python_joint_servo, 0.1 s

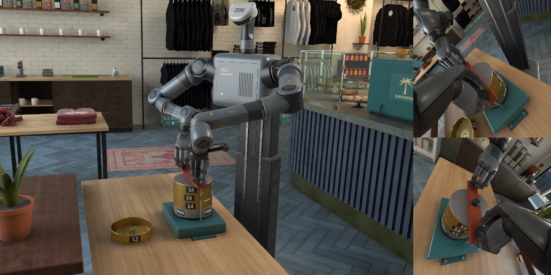R joints 15 58 -66 136 3 -64 62, 386 -80 224, -1 1 -100, 92 39 -1, 22, tips 15 28 123, 25 66 124, 6 67 124, -14 61 121. L joints 64 44 -74 83 115 -76 -95, 508 92 225, 1 0 -100, 74 68 0, 22, tips 16 -28 123, 25 -66 124, 6 -67 125, -14 -61 121. Torso joints 846. Base. Camera 1702 960 746, -79 -56 -23, -58 81 2
right.servo_j([0.265, 1.014, -1.154, 2.370, 0.051, -1.113, 1.083])
right.gripper.move(0.022)
right.move_thumb(0.015, 0.028, 0.123)
right.move_index(0.025, 0.066, 0.124)
right.move_middle(0.006, 0.067, 0.124)
right.move_ring(-0.014, 0.061, 0.121)
left.servo_j([1.110, 0.774, -1.296, 1.456, 2.005, -1.330, -1.658])
left.gripper.move(0.022)
left.move_thumb(0.016, -0.028, 0.123)
left.move_index(0.025, -0.066, 0.124)
left.move_middle(0.006, -0.067, 0.125)
left.move_ring(-0.014, -0.061, 0.121)
torso.move(0.846)
base.move(0.000, 0.000, 0.000)

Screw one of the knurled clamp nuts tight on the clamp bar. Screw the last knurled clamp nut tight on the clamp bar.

right.servo_j([0.198, 0.747, -1.148, 2.293, -0.173, -1.551, 1.421])
right.gripper.move(0.008)
right.move_thumb(0.021, 0.058, 0.111)
right.move_index(0.024, 0.049, 0.118)
right.move_middle(0.006, 0.056, 0.120)
left.servo_j([1.172, 0.629, -1.333, 1.322, 1.949, -1.586, -2.007])
left.gripper.move(0.008)
left.move_thumb(0.021, -0.059, 0.111)
left.move_index(0.024, -0.049, 0.119)
left.move_middle(0.006, -0.055, 0.121)
base.move(0.000, 0.000, 0.001)
